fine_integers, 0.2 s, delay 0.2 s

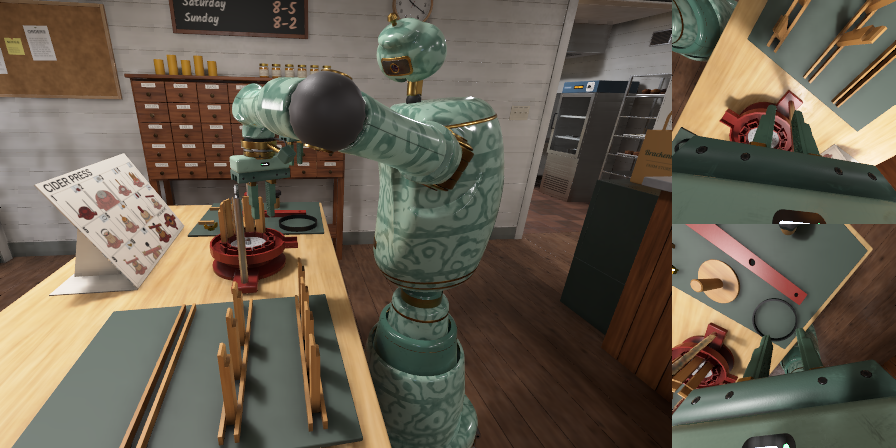R 420 -309 230, 0 1 -100, -59 -81 -1, 34. L 428 206 212, 0 0 -100, 81 58 0, 24. Base. Camera 271 875 442, 0 -93 -36, -100 -1 2
42026,-30925,22971,-29726,9755,19,3395,42781,20609,21206,14287,27921,1,2350,0,0,0

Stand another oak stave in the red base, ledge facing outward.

42017,-30845,23004,-29741,9759,7,3395,44035,31830,19717,18265,25547,55,2585,-3,8,2
